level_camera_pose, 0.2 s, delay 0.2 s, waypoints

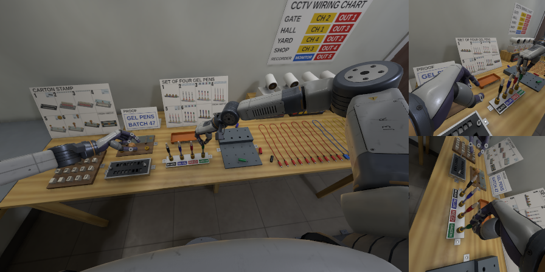R -4 518 414, 0 100 0, -95 0 31, 0, tips 12 41 123, 25 51 125, 6 58 125, -10 43 56, -22 42 51. L -305 479 372, 72 68 12, -13 30 -94, 10, tips 15 -29 124, 15 -64 125, 7 -44 74, -10 -40 66, -21 -39 60. Base. Head -7 49. Camera 655, 0 75 66, 100 0 0
R499629354500600500405500531000t500500500i500500500m500500500r500500500l500500500 L424620343572568512487530406010t500500500i500500500m500500500r500500500l500500500 B500500500 E500500

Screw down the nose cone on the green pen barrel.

R499629354500600500421500562000t505516494i497494498m500489495r500501500 Lm500500499
